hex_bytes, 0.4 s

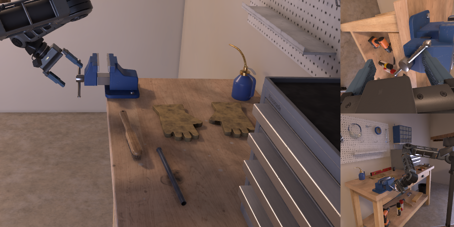R -334 637 1583, 75 65 11, 65 -76 8, 94. Camera 1571, 3 44 90, 100 -8 0

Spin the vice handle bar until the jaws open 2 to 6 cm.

7C64FEA758008047FD000
